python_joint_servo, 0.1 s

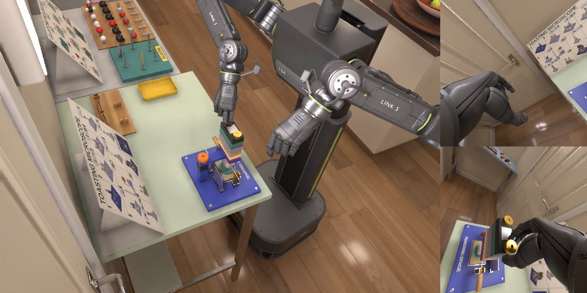R joints 131 27 -122 128 79 -38 61, 406 6 248, -1 -2 -100, 68 73 -2, 30, tips 13 17 105, 20 60 105, 5 60 105, -8 35 49, -19 34 45. L joints 142 66 -110 112 95 -81 43, 471 280 420, 0 0 -100, -100 4 0, 33, tips 13 -8 105, 12 -70 105, 5 -37 62, -9 -34 56, -18 -32 50. Torso joints 740. Base. Camera 926 606 1046, -41 -50 -76, -81 58 6
right.servo_j([2.285, 0.476, -2.125, 2.234, 1.379, -0.661, 1.064])
right.gripper.move(0.030)
right.move_thumb(0.013, 0.017, 0.105)
right.move_index(0.020, 0.060, 0.105)
right.move_middle(0.005, 0.060, 0.105)
right.move_ring(-0.008, 0.035, 0.049)
right.move_little(-0.019, 0.034, 0.045)
left.servo_j([2.487, 1.151, -1.924, 1.958, 1.652, -1.414, 0.749])
left.gripper.move(0.033)
left.move_thumb(0.013, -0.008, 0.105)
left.move_index(0.012, -0.070, 0.105)
left.move_middle(0.005, -0.037, 0.062)
left.move_ring(-0.009, -0.034, 0.056)
left.move_little(-0.018, -0.032, 0.050)
torso.move(0.740)
base.move(0.000, 0.000, 0.000)

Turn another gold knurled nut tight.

right.servo_j([2.063, 0.603, -1.962, 2.082, 1.891, -0.653, -0.009])
right.move_ring(-0.008, 0.034, 0.055)
right.move_little(-0.019, 0.033, 0.048)
left.servo_j([2.486, 1.148, -1.924, 1.954, 1.652, -1.414, 0.748])
left.move_thumb(0.013, -0.008, 0.104)
left.move_little(-0.017, -0.032, 0.049)
